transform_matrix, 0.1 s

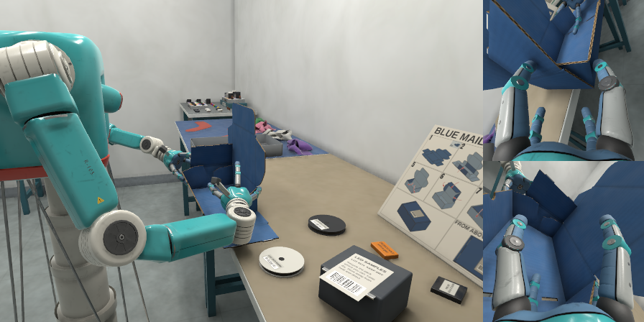R 454 -106 877, 29 96 4, 95 -29 -11, 126, tips 0 -73 123, 73 0 123, 0 73 123, -68 0 124. L 385 144 853, 58 -74 -34, -80 -60 -4, 105, tips 0 63 127, 60 0 127, 0 -56 128, -56 0 128. Base. Camera 155 -936 1229, 34 89 -29, 93 -36 0
right matrix: 0.091 0.952 0.293 0.454 -0.073 -0.287 0.955 -0.106 0.993 -0.108 0.043 0.877; gripper: 0.126; thumb: 0.000 -0.073 0.123; index: 0.073 0.000 0.123; middle: 0.000 0.073 0.123; ring: -0.068 0.000 0.124
left matrix: 0.181 -0.796 0.578 0.385 -0.294 -0.604 -0.741 0.144 0.939 -0.036 -0.343 0.853; gripper: 0.105; thumb: 0.000 0.063 0.127; index: 0.060 0.000 0.127; middle: 0.000 -0.056 0.128; ring: -0.056 0.000 0.128
base: 0.000 0.000 0.000

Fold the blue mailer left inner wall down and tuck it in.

right matrix: 0.090 0.953 0.290 0.452 -0.053 -0.286 0.957 -0.107 0.995 -0.102 0.025 0.866; gripper: 0.118; middle: 0.000 0.062 0.127; ring: -0.099 0.000 0.106
left matrix: 0.192 -0.808 0.557 0.399 -0.322 -0.588 -0.742 0.138 0.927 -0.036 -0.373 0.859; gripper: 0.016; thumb: 0.000 0.025 0.125; index: 0.003 0.000 0.117; middle: 0.000 -0.002 0.117; ring: -0.002 0.000 0.117
